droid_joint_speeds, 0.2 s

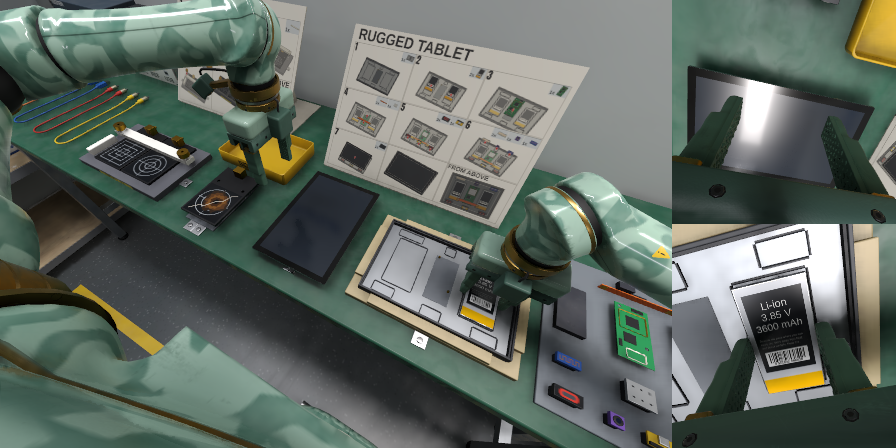R joints 83 30 -81 110 -146 116 40, 454 -93 832, 1 1 -100, 0 -100 -1, 51. L joints 111 67 -95 116 130 -111 -5, 455 320 934, 0 0 -100, 100 1 0, 66. Torso joints 238. Base. Camera 175 36 1263, 53 29 -80, 49 -87 0

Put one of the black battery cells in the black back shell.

[-0.01, -0.01, -0.01, -0.02, 0.00, -0.01, 0.00, 0.63, 0.00, 0.00, 0.00, 0.00, 0.00, 0.00, 0.00, 0.40, 0.000, 0.000, 0.000, 0.00]
